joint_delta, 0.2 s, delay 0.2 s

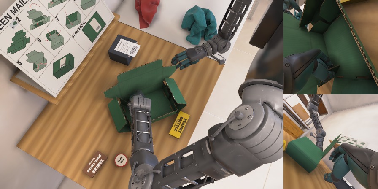R joints 43 51 -122 93 -109 -58 150, 339 -131 99, 53 54 -65, 33 58 75, 50, tips 15 15 124, 21 79 125, 4 79 125, -13 80 122. L joints 33 39 -81 90 27 -32 -43, 469 125 38, 60 22 -77, 10 93 35, 0, tips 16 -38 123, 23 -53 125, 5 -49 123, -10 -43 56. Torso joints 553. Base. Camera 161 483 1138, 23 -36 -91, -88 -47 -4

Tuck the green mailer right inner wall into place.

R379424539496594397332508t500496500i500504500m500504500r500504500 L501494496490502499497501t498469484i497514494m500502499r500500500 B500500500
